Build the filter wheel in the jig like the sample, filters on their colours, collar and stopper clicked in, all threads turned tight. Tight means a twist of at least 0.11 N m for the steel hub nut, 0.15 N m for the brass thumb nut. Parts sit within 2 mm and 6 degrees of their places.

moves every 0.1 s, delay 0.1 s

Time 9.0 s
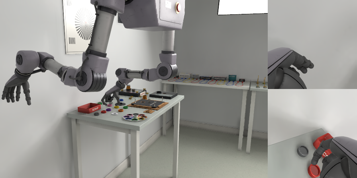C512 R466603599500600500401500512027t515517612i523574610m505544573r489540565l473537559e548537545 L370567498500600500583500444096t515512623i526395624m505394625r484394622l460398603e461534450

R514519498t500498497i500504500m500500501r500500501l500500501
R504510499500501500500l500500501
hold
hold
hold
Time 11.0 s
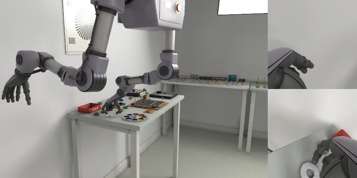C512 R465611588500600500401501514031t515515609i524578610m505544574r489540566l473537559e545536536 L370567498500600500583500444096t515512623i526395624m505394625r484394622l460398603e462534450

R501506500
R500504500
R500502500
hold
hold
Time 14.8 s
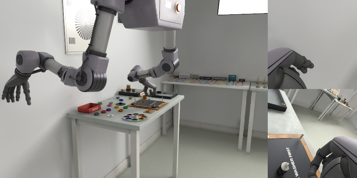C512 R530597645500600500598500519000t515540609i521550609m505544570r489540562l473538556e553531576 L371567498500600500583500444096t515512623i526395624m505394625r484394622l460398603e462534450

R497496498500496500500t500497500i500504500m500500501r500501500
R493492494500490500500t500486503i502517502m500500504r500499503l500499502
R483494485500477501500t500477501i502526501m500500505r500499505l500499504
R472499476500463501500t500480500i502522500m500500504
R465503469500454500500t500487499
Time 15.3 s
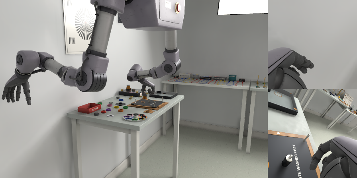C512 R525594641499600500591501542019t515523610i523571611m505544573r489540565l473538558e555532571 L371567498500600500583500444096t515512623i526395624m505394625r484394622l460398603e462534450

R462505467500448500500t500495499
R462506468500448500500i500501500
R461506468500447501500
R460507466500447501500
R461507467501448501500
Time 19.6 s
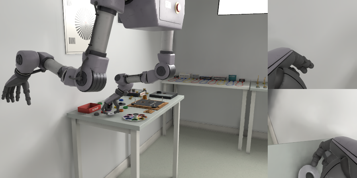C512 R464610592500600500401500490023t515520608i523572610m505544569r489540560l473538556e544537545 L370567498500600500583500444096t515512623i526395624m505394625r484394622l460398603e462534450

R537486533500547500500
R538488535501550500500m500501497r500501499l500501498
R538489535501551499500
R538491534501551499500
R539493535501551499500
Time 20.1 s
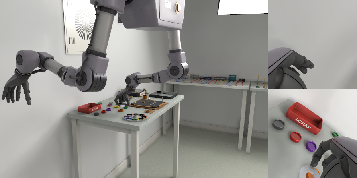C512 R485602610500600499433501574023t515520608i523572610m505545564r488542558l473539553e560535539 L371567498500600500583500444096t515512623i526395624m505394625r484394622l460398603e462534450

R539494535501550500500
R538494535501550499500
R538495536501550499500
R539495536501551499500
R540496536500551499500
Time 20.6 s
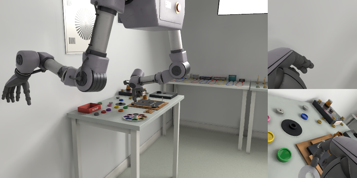C512 R504599626499600499508501600023t515520608i523572610m505545564r488542558l473539552e561535547 L370567498500600500583500444096t515512623i526395624m505394625r484394622l460398603e462534450

R539496535500551498500
R537497533500548498500
R534498531499545498500
R527499524499535499500
R519499518500525499500
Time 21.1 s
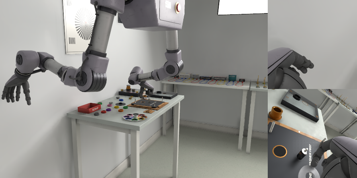C512 R525598644499600500585501552023t515520608i523572610m505545564r488542558l473539552e556532571 L371567498500600500583500444096t515512623i526395624m505394625r484394622l460398603e462534450

R511500509500514499500
hold
R501501500
R501501500
hold
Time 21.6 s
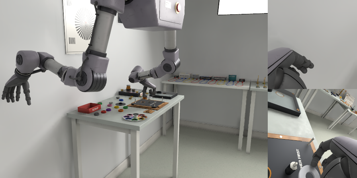C512 R529598648499600500593501536023t515520608i523572610m505545564r488542558l473539552e554531575 L370567498500600500583500444096t515512623i526395624m505394625r484394622l460398603e462534450

hold
hold
R500501506
R500502512
R501503517500501500500
R501505518
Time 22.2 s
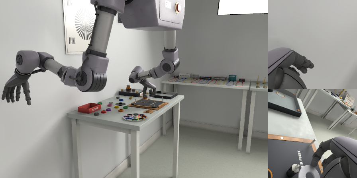C512 R529598650500600500593501537023t515520608i523572610m505545564r488542558l473539552e553530577 L370567498500600500583500444096t515512623i526395624m505394625r484394622l460398603e462534450

R500507514
R500508509
R500507503
R500507501
R500506500
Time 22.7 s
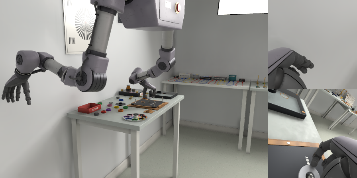C512 R530602656499600499593501536023t515520608i523572610m505545564r488542558l473539552e548529581 L370567498500600500583500444096t515512623i526395624m505394625r484394622l460398603e462534450

R500504500
R500504500
R500504500
hold
hold
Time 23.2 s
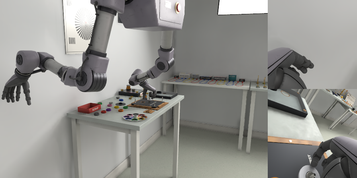C512 R530604657499600500593501536023t515520608i523572610m505545564r488542558l473539552e546529581 L370567498500600500583500444096t515512623i526395624m505394625r484394622l460398603e462534450

hold
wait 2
R500504500
R500509500
R500511499
R500510500
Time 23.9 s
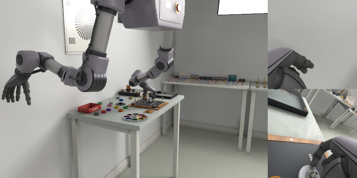C512 R530606657500600500593501536023t515520608i523572610m505545564r488542558l473539552e545529581 L370567498500600500583500444096t515512623i526395624m505394625r484394622l460398603e462534450

R500509500
R499507500
R500504500t501505500i500495498r500501499l500501500
hold
hold
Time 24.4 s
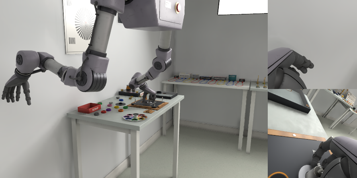C512 R530610657500600500593501536023t515520609i523571609m505545564r488542558l473539552e542529581 L370567498500600500583500444096t515512623i526395624m505394625r484394622l460398603e462534450

hold
Rt501503499i500498499
Rt500500499i500499500
Rt500499500i500501500
hold
Rt500498500i500502500
Rt500498500i500502500
Rt500495501i500505500m500500501r500500501
Rt500497501i500505501m500499505r500498504l500499503
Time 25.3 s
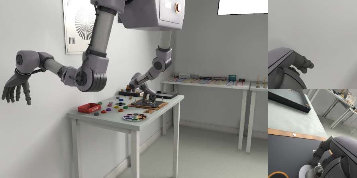C512 R530611656499600500593501536027t515517609i523573609m505545564r488543557l472540552e542529581 L370567498500600500583500444096t515512623i526395624m505394625r484394622l460398603e462534450

Rm500500506r500499505l500499504
Rt501499500m500500506r500499505l500499505
R500494500t501500500m500500503r500499505l500499504
R500484501m500500504
R499477498500495500500m500499504
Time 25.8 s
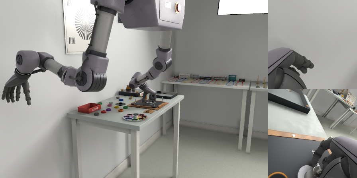C512 R529609656499600500593501536031t515515609i524578610m505544571r489540565l473538558e543529581 L370567498500600500583500444096t515512623i526395624m505394625r484394622l460398603e462534450

R498475492500487500500m500499503l500500501
R495479483499476500500
R492484475500463500500
R489490470500454500500
R489494466500450500500
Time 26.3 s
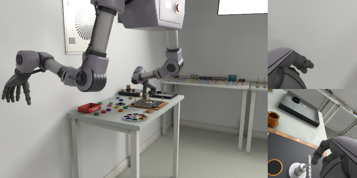C512 R527598649500600500570500571031t516515609i524578610m505543575r489540566l473538560e559531572 L370567498500600500583500444096t515512623i526395624m505394625r484394622l460398603e462534450

R488496467500450501500
R488497467500449501500
R489499468500450501500
R489500468500449501500
R488501467500448501500
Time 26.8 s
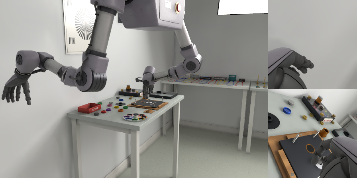C512 R521596632501600500487501599031t516515609i524578610m505543575r489540566l473538560e582527556 L370567498500600500583500444096t515512623i526395624m505394625r484394622l460398603e462534450

R488501467500449501500
R488502467499449501500
R489503468499450501500
R488503468500449501500
R488503468500450501500
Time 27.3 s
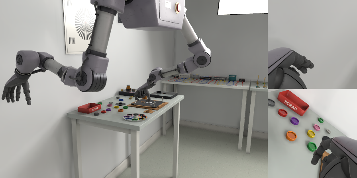C512 R514597614501600500413501550031t516515609i524578610m505543575r489540566l473538560e594520556 L371567498500600500583500444096t515512623i526395624m505394625r484394622l460398603e462534450

R488504468499448501500
R488505469498450501500
R488506468498449501500
R487507467499449500500
R487508467499448500500
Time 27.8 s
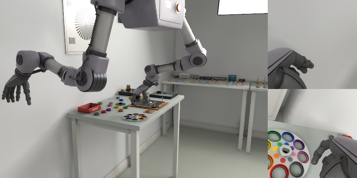C512 R508600597500600501408501461031t516515609i524578610m505543575r489540566l473538560e591520564 L371567498500600500583500444096t515512623i526395624m505394625r484394622l460398603e462534450

R487509467499449500500
R488510469499452500500
R489512472499457500500
R491513477499464499500
R493513484499475499500
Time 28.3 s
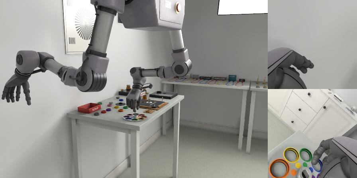C512 R502605581499600501469500405031t516515609i524578610m505543575r489540566l473538560e567533556 L370567498500600500583500444096t515512623i526395624m505394625r484394622l460398603e462534450

R496510491499486499500
hold
R500501499
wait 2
R500501501t500503499i500497499
R501502501t500505499i500495499
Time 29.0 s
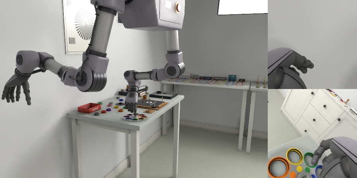C512 R501608578500600500486500401031t516515609i524578610m505543575r489540566l473538560e556536552 L370567498500600500583500444096t515512623i526395624m505394625r484394622l460398603e462534450

R501502501
R500503500t500502500i500499500
R500506500t500504499i500498499m500500498r500500499l500500499
R500509500t500501500i500499500m500500499r500500501l500499500
R500510500r500500501l500499500
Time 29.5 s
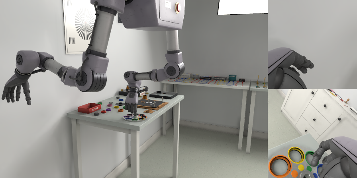C512 R501610578500600500486500401023t516520608i523573609m505543574r489540565l473538559e556536552 L370567498500600500583500444096t515512623i526395624m505394625r484394622l460398603e462534450

R500508499m500500501
R500505499l500501500
R500502500
hold
Ri500500501
Rt500502501i500499501
Rt500505500i500496500
Ri500495500
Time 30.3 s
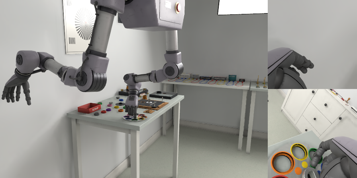C512 R501613578500600500486500401022t516521608i523572609m505543574r489540566l473538559e554536552 L371567498500600500583500444096t515512623i526395624m505394625r484394622l460398603e462534450

Ri500495500
Rt500497500i500495500
Rt500499500i500498500
Rt501507498i500493497m500500497r500500497l500500498
Rt501515495i499489494
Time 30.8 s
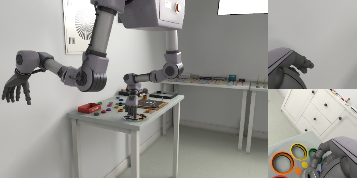C512 R501613578500600500486500401017t516523608i523566609m505543574r489540566l473538559e554536552 L370567498500600500583500444096t515512623i526395624m505394625r484394622l460398603e462534450

R500499500t501516495i499487493m500500497r500500497l500500497
R501493501500502500500t502516495i499485493m500500497r500500497
R501487504500506500500m500500497r500500497l500500498
R505482514500520500500t504516494i499484493m500500497r500500497l500500498
R508480524500536500500t503516494i499484492m500500497r500500497l500500498
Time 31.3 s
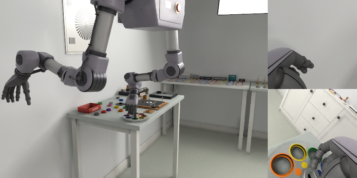C512 R501611579500600500482500402014t514526608i523565609m505543569r489540561l473538556e557535553 L370567498500600500583500444096t515512623i526395624m505394625r484394622l460398603e462534450

R512482530500546500500
R512484532500552500500m500500497r500501497l500501498
R512486533500553500500
R511488533500553501500
R511490534500554501500t504516493m500501498r500501499l500501498
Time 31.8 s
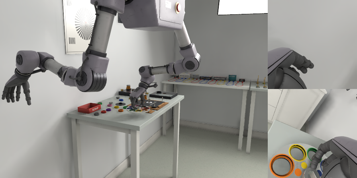C512 R507602594501600500417501445014t514526608i523565610m505543565r488541557l473539553e584525563 L371567498500600500583500444096t515512623i526395624m505394625r484394622l460398603e462534450

R512491533500553501500
R511491533501552501500
R510492532501551500500
R510493531501551500500
R511494532501551500500
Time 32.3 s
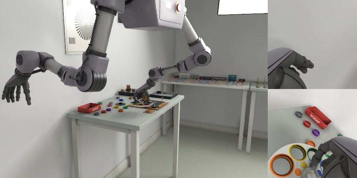C512 R513598611501600498407501536014t514526608i523565610m505544563r488542556l472540551e595518559 L371567498500600500583500444096t515512623i526395624m505394625r484394622l460398603e462534450

R511494532502551500500
R510494533502552499500
R510495534501554499500
R511495534501553499500
R511496535501554499500
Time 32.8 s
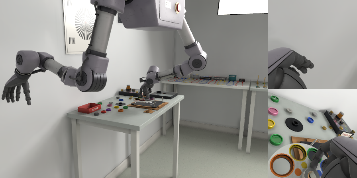C512 R520595629500600498483502599014t514526608i523565610m505544563r488542556l472540551e583526556 L370567498500600500583500444096t515512623i526395624m505394625r484394622l460398603e462534450

R511497535501554499500
R511497535501554499500
R512497534501554498500
R511499533500552498500
R510501531500548499500
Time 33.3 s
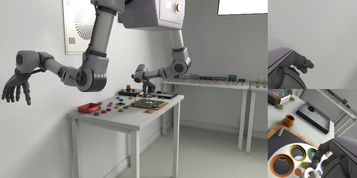C512 R525594645499600499565502576014t514526608i523566610m505544563r488542556l472540551e566531568 L371567498500600500583500444096t515512623i526395624m505394625r484394622l460398603e462534450

R508503525500539499500
R506505518500528499500
R504505510500517499500
R502503504
Rt505516494i499484491m500501500r500501500l500501500
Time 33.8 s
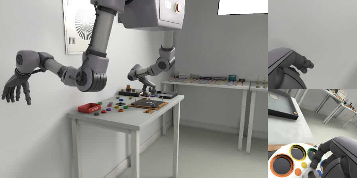C512 R529596657499600499597501524014t514526608i523565610m505544563r488542556l472540551e548528583 L370567498500600500583500444096t515512623i526395624m505394625r484394622l460398603e462534450

hold
R499499500
hold
hold
R500504500500501500500
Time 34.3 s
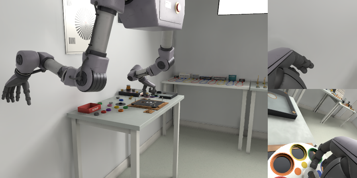C512 R529597657499600499597501523015t515526609i523565610m505545563r488543556l472541551e547528584 L370567498500600500583500444096t515512623i526395624m505394625r484394622l460398603e462534450

R500511500500503500500
R500512499500503500500
R500507500
R501504500
R500503501
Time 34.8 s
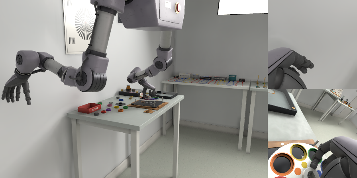C512 R530601656500600499598501520015t516526609i523565610m505545563r488543556l472541551e544528584 L370567498500600500583500444096t515512623i526395624m505394625r484394622l460398603e462534450

R499503500
R499503500
hold
hold
hold
